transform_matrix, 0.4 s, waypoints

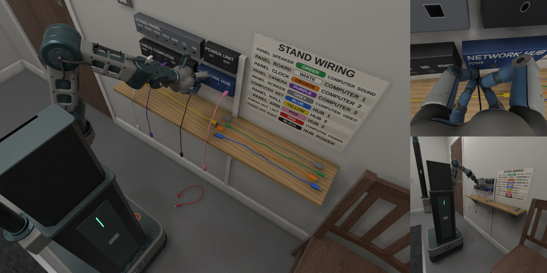R -154 -624 925, -6 -77 -64, -68 50 -54, 7, tips 0 -14 156, 21 0 124, 0 12 159, -17 0 159. Base. Camera -701 50 1693, 36 -49 -80, -80 -60 0
matrix: -0.734 -0.677 -0.057 -0.154 -0.401 0.499 -0.768 -0.624 0.549 -0.540 -0.638 0.925; gripper: 0.007; thumb: 0.000 -0.014 0.156; index: 0.021 0.000 0.124; middle: 0.000 0.012 0.159; ring: -0.017 0.000 0.159
base: 0.000 0.000 0.000

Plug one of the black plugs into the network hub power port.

matrix: -0.733 -0.678 -0.057 -0.154 -0.401 0.499 -0.769 -0.626 0.549 -0.541 -0.637 0.926; gripper: 0.000; index: 0.021 0.000 0.125; middle: 0.000 0.002 0.154; ring: -0.004 0.000 0.153
